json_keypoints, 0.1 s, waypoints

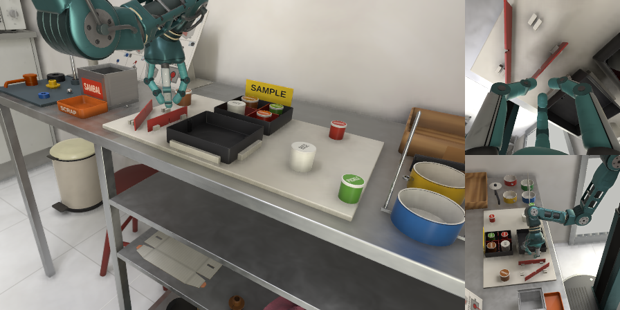R 440 67 933, 5 -2 -100, 20 -98 3, 23, tips 0 -20 152, 17 10 152, -17 10 153. Base. Camera -123 -452 1173, 77 44 -46, 52 -85 6
{"arm": {"points": [434.0, 69.7, 1052.7, 435.3, 88.0, 932.1, 443.8, 45.5, 933.6], "thumb": [0.0, -20.2, 152.4], "index": [17.5, 10.1, 152.4], "middle": [-17.0, 9.8, 152.6]}, "base": [0.0, 0.0, 0.000]}

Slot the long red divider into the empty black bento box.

{"arm": {"points": [426.3, 141.6, 1043.5, 416.2, 160.1, 923.4, 437.8, 122.8, 923.6], "thumb": [0.0, -21.0, 152.2], "index": [17.3, 9.8, 152.7], "middle": [-17.3, 9.8, 152.7]}}
